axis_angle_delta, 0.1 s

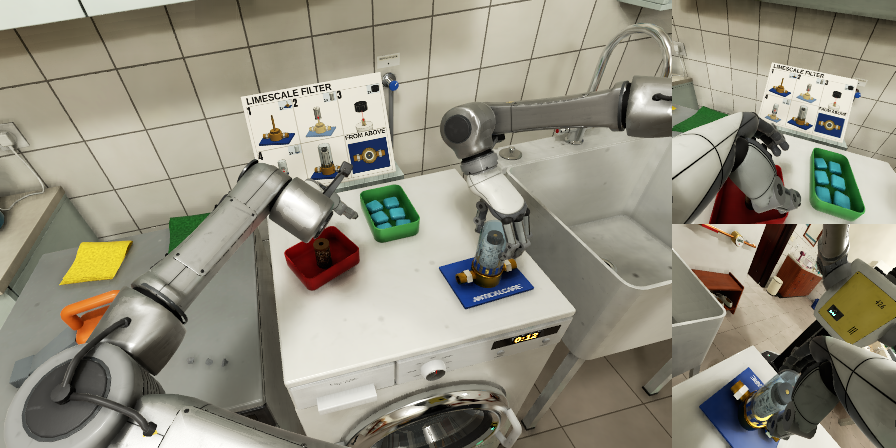R 568 32 129, 0 2 -100, -92 -40 0, 63, tips 12 11 134, 25 90 135, 7 90 136, -12 90 132. L 672 331 184, 40 -56 -73, -82 -58 0, 60, tips 12 -13 134, 25 -89 136, 7 -89 135, -11 -89 132. Base. Camera 69 350 663, 75 0 -66, -9 -99 -10

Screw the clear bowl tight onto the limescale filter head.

right position: 0.1 0.1 0.0; rotation: -0.03 -0.01 1.00 27.5; gripper: 6.3; thumb: 0.0 0.0 0.0; index: 0.0 0.0 0.0; middle: 0.0 0.1 0.0; ring: 0.0 0.0 0.0
left position: 0.0 0.0 0.0; gripper: 5.9; thumb: 0.0 -0.1 0.0; index: 0.0 0.0 0.0
base: 0.0 0.0 0.0
